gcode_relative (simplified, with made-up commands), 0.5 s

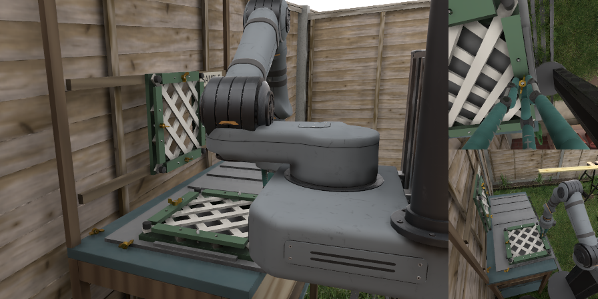R 231 -357 67, 1 0 -100, -87 -50 -1, 19. Base. Camera 27 612 476, 32 -92 -22, -94 -33 -1

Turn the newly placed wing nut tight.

G91 G1 X-0.3 Y-0.8 Z0.9 A0.0 B0.0 C-0.3 S29.8
